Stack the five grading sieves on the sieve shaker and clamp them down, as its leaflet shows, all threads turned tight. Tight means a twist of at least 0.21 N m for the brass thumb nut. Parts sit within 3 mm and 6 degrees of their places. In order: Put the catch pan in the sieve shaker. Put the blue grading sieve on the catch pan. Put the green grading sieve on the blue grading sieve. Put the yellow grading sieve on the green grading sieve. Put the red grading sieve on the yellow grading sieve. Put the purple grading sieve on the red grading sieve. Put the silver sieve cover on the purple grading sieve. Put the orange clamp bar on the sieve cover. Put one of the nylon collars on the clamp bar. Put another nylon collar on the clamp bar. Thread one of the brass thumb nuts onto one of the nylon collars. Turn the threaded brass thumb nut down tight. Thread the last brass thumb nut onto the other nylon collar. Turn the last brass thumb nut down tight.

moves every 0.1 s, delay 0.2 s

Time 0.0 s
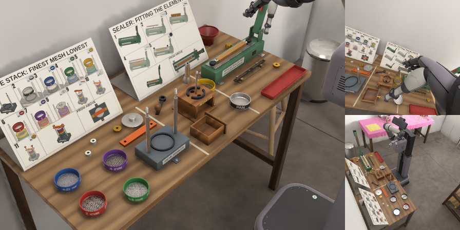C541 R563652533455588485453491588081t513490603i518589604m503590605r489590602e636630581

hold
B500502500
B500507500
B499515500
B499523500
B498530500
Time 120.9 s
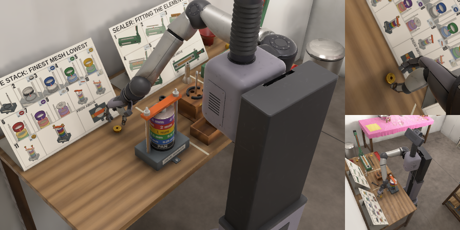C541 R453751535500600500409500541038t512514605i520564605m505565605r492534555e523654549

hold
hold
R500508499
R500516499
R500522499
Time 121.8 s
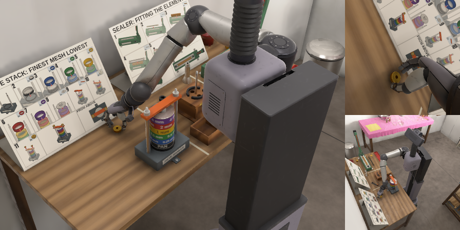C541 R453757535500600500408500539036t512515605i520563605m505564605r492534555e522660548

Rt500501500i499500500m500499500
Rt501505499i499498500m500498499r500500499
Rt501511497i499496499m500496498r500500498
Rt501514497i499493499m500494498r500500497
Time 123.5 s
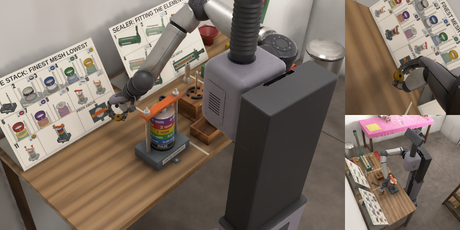C541 R456740529500600500408500540023t512522604i520557605m505557605r492535548e525647549

R526433466e524447490
R528435465
R530437463
R532440461
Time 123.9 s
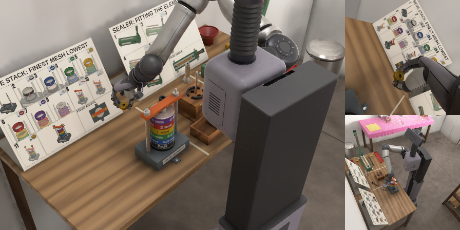C541 R463719520499600500408500540023t512522604i520557605m505557605r492536548e531630547

R535444459
R537455458
R536467460
R529485468500499499500
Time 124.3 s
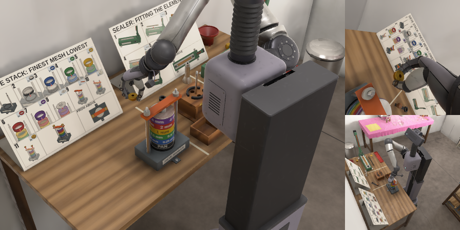C541 R472703510499600500408500540023t512522604i520557605m505557605r492536548e539616542

R521499477
R512505486
hold
hold
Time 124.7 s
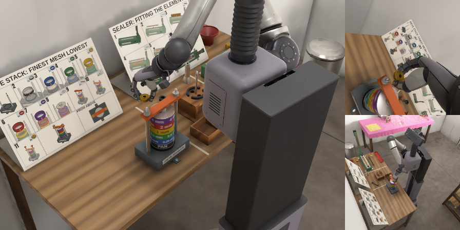C541 R482696499500600500408500539023t512522604i520557605m505557605r492536548e544609538

hold
hold
hold
hold
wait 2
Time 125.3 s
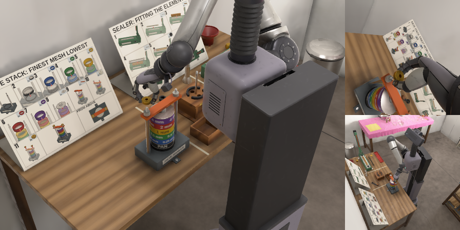C541 R483697498500600500408500539023t512522604i520557605m505557605r492536548e543609537

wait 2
R499504500
R499508499
R499511499
R500511499
R500511499
R500509500
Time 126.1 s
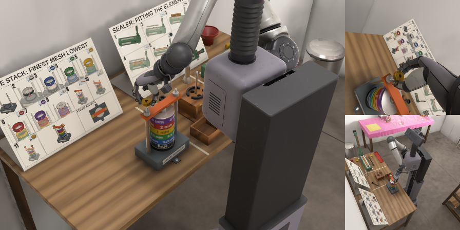C541 R483699497500600500408500539023t512522604i520557605m505557605r492536548e541610537

R500509500
R500509500
R500507499
R500505499
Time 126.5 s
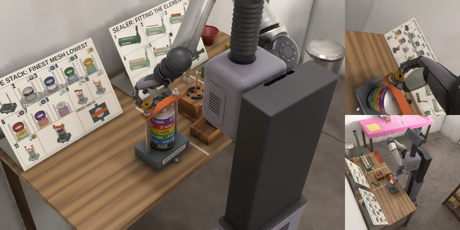C541 R483702497500600500408500539023t512522604i520557605m505557605r492536548e539611537

hold
hold
Rt502513497i500494499r500501499
hold
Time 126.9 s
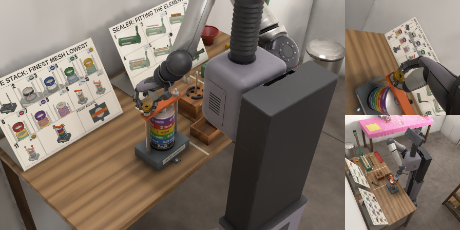C541 R483704497500600500408500539023t512522604i520557605m505557605r492536547e538612536

hold
R499501500500513500500
R499501499500528500500
R499501499500546500500
R499501499500558500500
R499501499500567500500
R500501499500571500500e464521476
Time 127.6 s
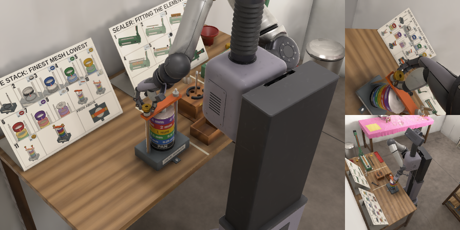C541 R483704497500600500419500558023t512521604i521557605m505557605r492537547e534612532

R500501499500573500500e464535490
R500501499500573500500e465544502
R500501499500573499500t504514497m500495499e470544504
R500501499501573499500e476540505
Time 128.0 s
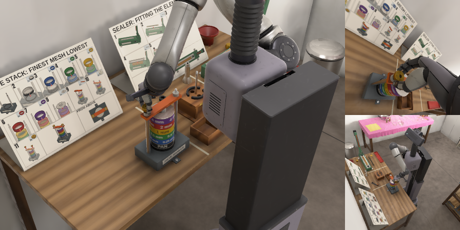C541 R482704497499600499477501597023t511521604i521556605m505557605r492537547e524616524

R500501499501573499500
R500501499501573499500
R500501500500573499500e494524512
R500501500500573500500t503512497
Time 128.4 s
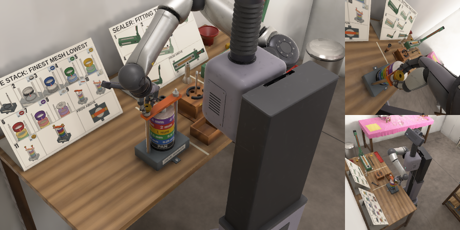C541 R482704497499600500551501586023t512522604i521557605m505558605r492537547e516628526

R500501500499574500500t503511497
R500501500500574500500e511513529
R500501500499574499500t502510497e516516537
R500501500499574499500e523518544
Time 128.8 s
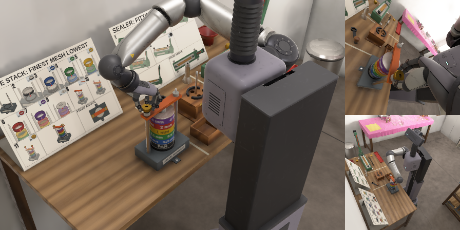C541 R482704497499600500593501536023t513522604i521557605m505557605r492537547e515634530

R500501500499574499500t501512497e530515546
R500501500499574499500e537514547
R500501500499574499500t502513497i498493498e542510545
R500501499499574500500
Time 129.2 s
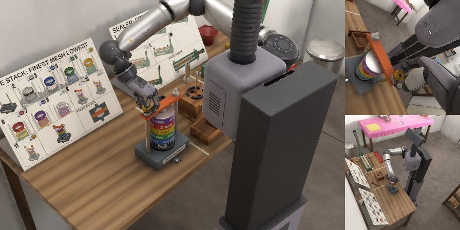C541 R482704498499600500588501452023t513522604i521557605m505557605r492537547e521639542

R500501499499574500500
R500501499499574500500e548481524
R500501499499573500500
R500500499499573501500
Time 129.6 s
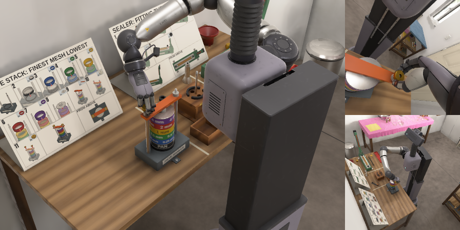C541 R483704498500600501529501404023t513521604i520557605m505557605r492537547e534639554

R500500498499573501500
R500500497498572501500t501510498i499495499m500496499
R500500498498565501500t500504500i500498500m500499500
R500500500498555501500t501500500i500502500m500501500
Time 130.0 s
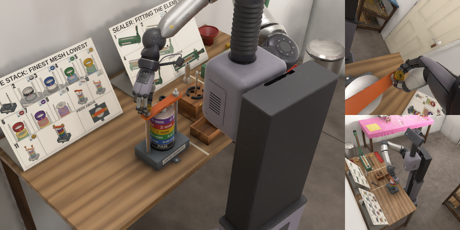C541 R483704498500600502454502411023t513521604i520557605m505557605r492537547e545626554

R500501501499538501500t502499500i500504500m500503500
Rt503498499i500505500m500504500
Rt501497499i500505500m500505500
hold
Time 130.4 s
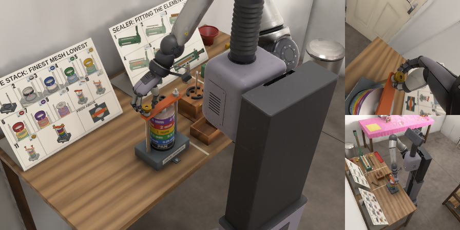C541 R483704497501600500414501449026t511518605i520557605m505558605r492537547e545603529

Rt500498500r500499504
Ri500501500m500501500
R500499499501498500500r500499504
R500499499501487500500r500499504
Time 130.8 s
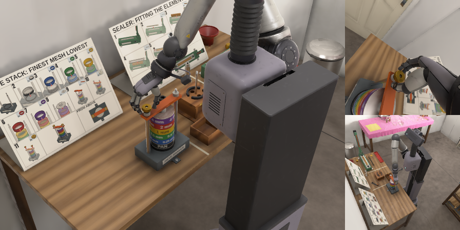C541 R483705498500600499408500461034t513516604i520563605m505563605r492536547e544601524

R500499499500473500500r500499504
R500500499500455500500r500499504e509558588
R499500502500442500500
R499500504500434500500
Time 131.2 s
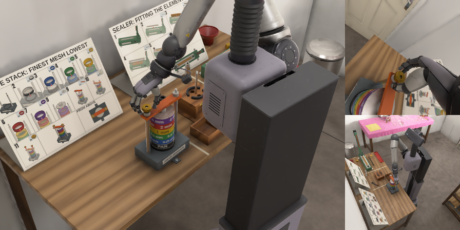C541 R483704497500600500413500452035t513515604i520563605m505563605r492535553e545603530

R499500505500430500500
R499500504500428500500
R500500501499427500500
R501499499499427500500
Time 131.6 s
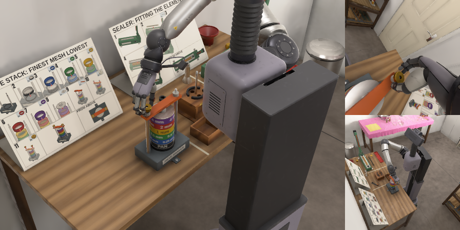C541 R483704497501600501459501409035t513515604i520563605m505563605r492534556e545629556

R501499499499427500500
R501499499499426499500
R501499498500426499500
R500499498501426499500
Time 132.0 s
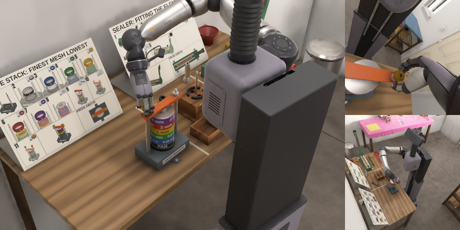C541 R482705498499600501534501406035t513515604i520563605m505563605r492534556e533644555

R500499498501427499500
R501499499501427499500
R501499499501427500500e477484463
R501498499501427500500e484472464
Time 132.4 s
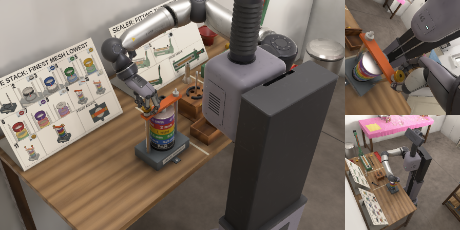C541 R482704498499600499590500457035t513515604i520563605m505563605r492534556e520647545

R501499499501427500500e490467467
R501499499501427499500
R501499499501426499500e501468479
R500499500501426499500
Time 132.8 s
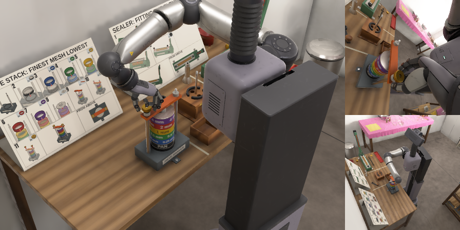C541 R482704497499600499595501532035t513515604i520563605m505563605r492534556e514641534

R500499500501427500500
R501499500501427500500
R501499500501427500500
R501499500501427500500
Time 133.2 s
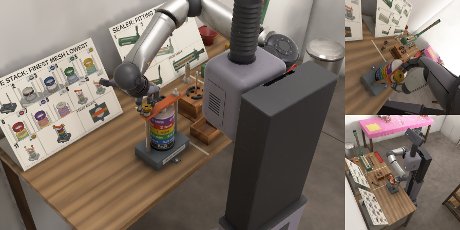C541 R482704497500600500544501590035t513515604i520563605m505563605r492534556e515633529

R501499499501427500500
R501499499501427500500
R501498499501427500500
R501498499500427500500
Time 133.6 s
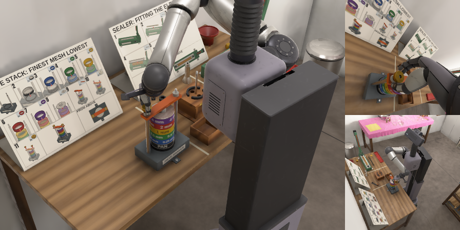C541 R482704498499600500469500595035t513515604i520563605m505563605r492534556e522628535

R501498499500428500500t500504500i500497500m500496500
R501499499501435500500i500496500m500495500
R501499500501446501500t500504500m500495500
R500499500500464501500t499503500i500496500m500495500
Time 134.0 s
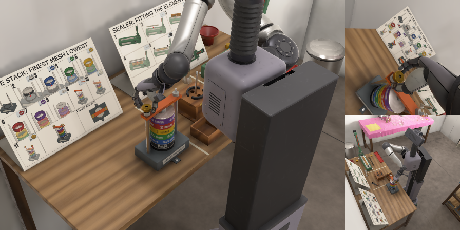C541 R482704497500600499411501546034t513516604i520562605m505562605r492534556e534626547

R500499499500480501500t499503500i500496500m501500500
Rt500499500i500501500m500499499
Rt500505499i500499500m500497499r500500499
Rt501510498i499496499m500494498r500500497
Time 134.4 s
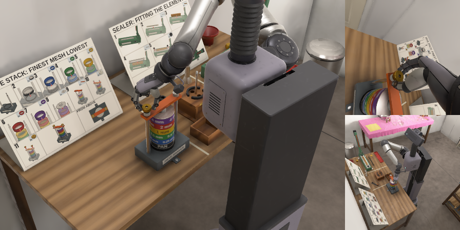C541 R483704498500600500400500503026t513519604i520558605m505558606r492534556e544627554

Rt501511498
R499500500500502500500t501508498i499497499
R499500499500513499500t501508498i500496499r500500498
R499500499500527499500r500500498
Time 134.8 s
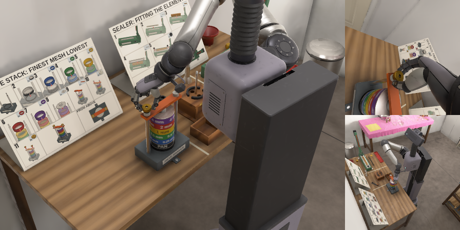C541 R483704498499600500400499498024t513521604i520558605m505557605r492534553e545627555

R499500499500545499500m499494499r500500498e468497478
R499500499500558500500
R500500499500567501500t501510498r500500498
R500500499501571501500t501512498i499496500m500494498
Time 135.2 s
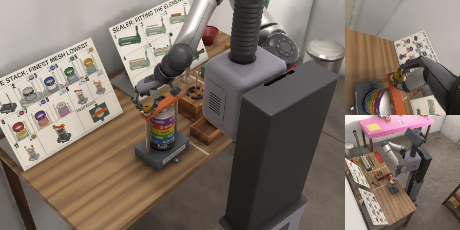C541 R483704498501600500402501520024t513521604i520557605m506557605r492534551e540626552

R500500500501573501500t502513497i499495499m500493497r500500498
R500500500501573500500r500501498
R501500499501573500500t502515497i499495499m500492498
R501500499501573500500t502515496
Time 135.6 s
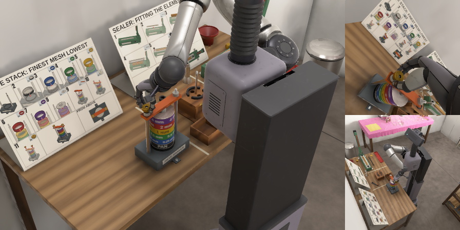C541 R482704498500600499440501580024t513520604i520557605m505557605r492534549e527626540

R501500499501573500500
R500500499500573500500r500501499
R500500499500573500500
R500500499500573500500t501513497
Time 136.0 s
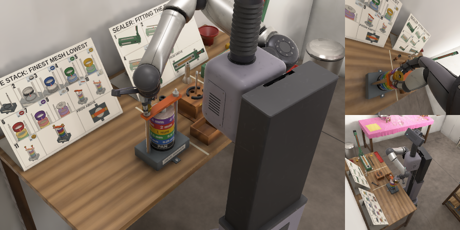C541 R483704498500600500513500599023t513521604i520557605m505557606r492535547e518630530

R501500499500573500500
R500500499500572500500
R500500499500572500500
R500500499500573500500
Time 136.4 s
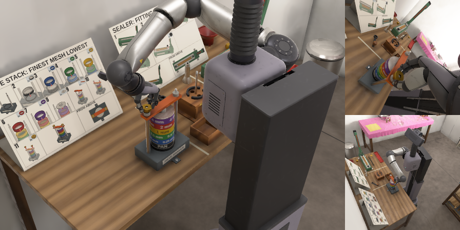C541 R483704498499600500573500569023t513521604i520557605m505557606r492536547e514635529

R500500499500573500500
R500500499499573500500t500512497e523510539
R500500499499573500500i500495499e530511544
R500500499499573500500m499492497e536513547
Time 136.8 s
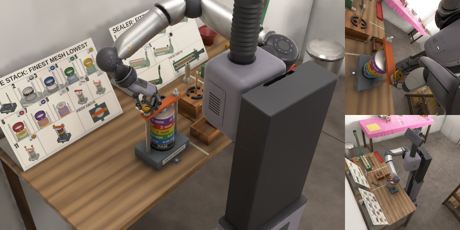C541 R483704498499600500599501489023t514521604i520557605m505557606r492536547e517637535

R500500499499573499500t500510498i500496499m499493498e542507544
R500500499499573499500t500512497i499495499m500493497e546505541
R500500499499574499500
R499500499499574500500i499496499
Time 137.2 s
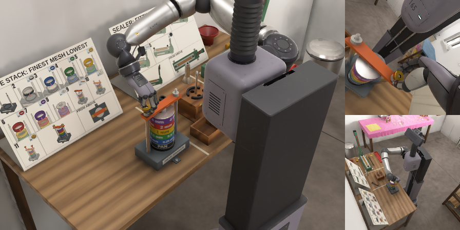C541 R483704498499600501564501423023t514521604i520557605m505557606r492536547e527640549

R499500499499573500500
R499500499499573500500t502513497i499495499m499492498
R499500498499573500500t502514497
R500500498499571501500t501511497i499496499m500494498
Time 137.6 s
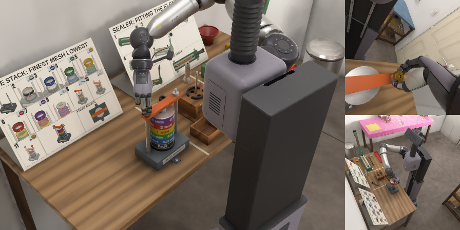C541 R483704498500600501491501400023t513521604i520557605m506557605r492536547e541635557

R500500499499564501500t500504499i500499499m500498499
R500500500499554501500t500499500i500502500m501501500
R499500502500537501500t501499500i500503500m500503500
R499500503501522501500t501498500i500505501m500504500
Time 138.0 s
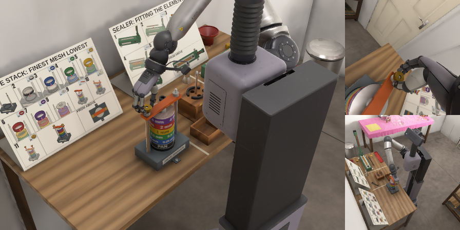C541 R483704497501600500431501427023t512520604i520556605m505556605r492536547e546611542

R499500503t501497500i500505501m500504500
Rt501496500i500505500m500504500r500499504
Rt500498500r500498505
Rt500499500r500498507
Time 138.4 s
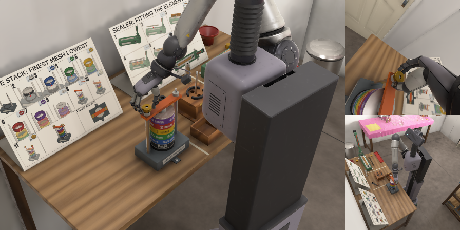C541 R483704497500600500409500460030t512518604i520560605m505560605r492536547e545601524

R500500499500497500500
R500500499500486500500r500500503
R500500498500472500500r500500502
R500499499500455500500
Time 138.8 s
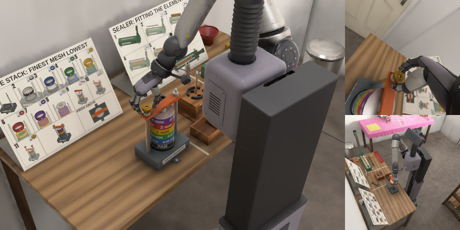C541 R483704497500600500408500461036t513515604i520563605m506564605r492534554e545601524

R499500502500443500500e506583595
R499500505500435500500
R499501506500431500500
R499500503500428500500
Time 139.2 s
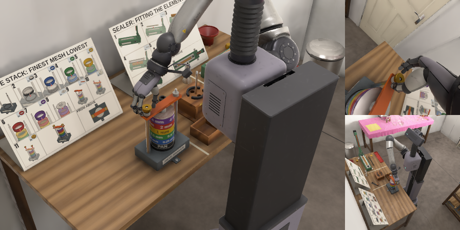C541 R483704496501600500430501429036t513515604i520563605m506564605r492534555e546614545

R500500500499427500500
R500499499499426500500
R501499499499426499500
R501499499499426499500
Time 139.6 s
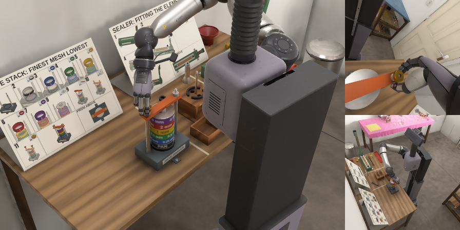C541 R482704498500600501496501400036t513515604i520564605m506564605r492534555e540639558

R501499498500427499500
R500499498500427499500
R500499498501427499500
R500499498501426499500
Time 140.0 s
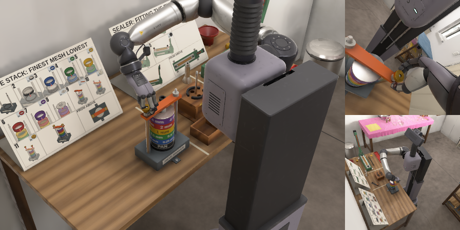C541 R482704498499600500567500426036t513515604i520564605m506564605r492534555e526646550

R501499499501426500500e476485462
R501499499501426500500e484471463
R501500499501427500500e490467467
R501500499502427500500
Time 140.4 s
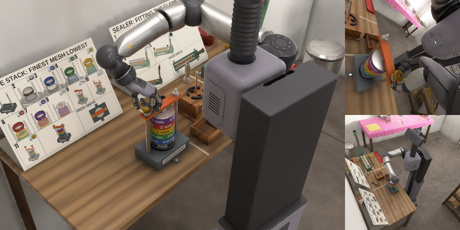C541 R482704497500600499600500495036t513515604i520564605m506564605r492534555e516646539

R501500500501427499500e501469480
R500499500501427499500
R500499500501427499500
R501499500501427500500
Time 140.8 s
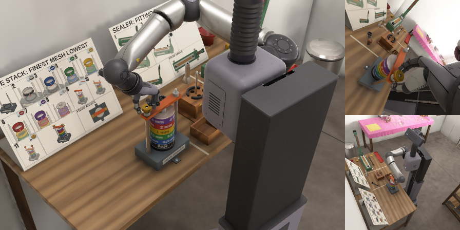C541 R482704497499600500575501566036t513515604i520564605m506564605r492534555e514637530

R501499500501427500500
R501499500500427500500
R500499499500427500500
R500499499500427500500
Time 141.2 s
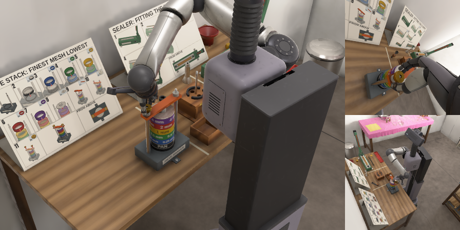C541 R482704498500600500517500599036t513515604i520564605m506564605r492534555e518630531

R501499499501427500500
R501499499501427500500
R501499499501428500500t500504500i500497500m500496500
R501499499501435500500t500505500i500496500m500495500
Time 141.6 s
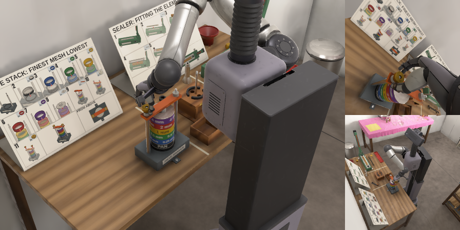C541 R482704498500600499435501576036t513515604i520564605m506564605r492534555e527626541

R501499500500446501500t500505500i500496500m500495500
R500499500500464501500t500505500i500496500m500495500
R499499500500480501500t500499500i500496500
Rt500502499i500501500m500499499
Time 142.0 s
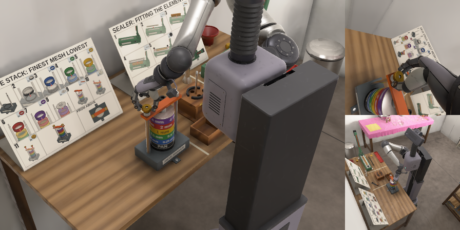C541 R483704497501600500401501516028t513519605i520560605m505559605r492534555e541626552

R499500499t500507499i500499500m500497499r500500499
Rt501513497i499497499m500496498r500500497
Rt501514497i499496499m500495498
R499500499500502500500t501514496i500496499
